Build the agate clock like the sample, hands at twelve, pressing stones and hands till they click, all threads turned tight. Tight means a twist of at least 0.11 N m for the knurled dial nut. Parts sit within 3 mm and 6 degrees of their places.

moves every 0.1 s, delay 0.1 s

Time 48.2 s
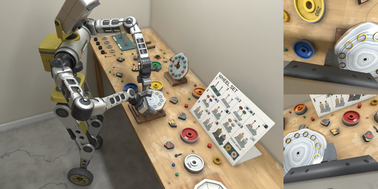C541 R526745496570570511520496402000e441683439 L510748545498600505528505404000e488667605

hold
R494504524506491501500 L500498487496500498500
R493509525507490501500 L499501488498499499500
R492513524507491501500 L499505487
R493512523 L500508486496500498500
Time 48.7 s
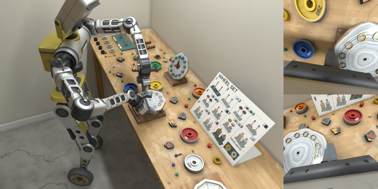C541 R526748497570570515523498403000e441684439 L509750545498600506530507405000e488667605

R493511523 L501508486
R493508523 L502506486
R493504522 L503502486
hold
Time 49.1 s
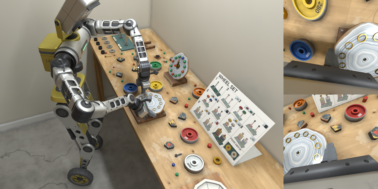C541 R526753497570570516523499403000e441687440 L509754545498600507531507405000e488670603

hold
hold
R494502522 L503499486
R494505522 L503502486
hold
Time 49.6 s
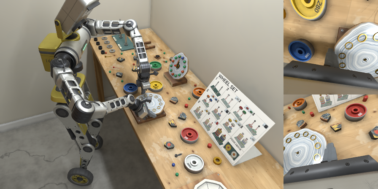C541 R526754497570570516523499403000e441688440 L509756545498600507531507405000e488671603

L503499486
R493502523
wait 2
R494502523 L504498487
R495501524 L505497488
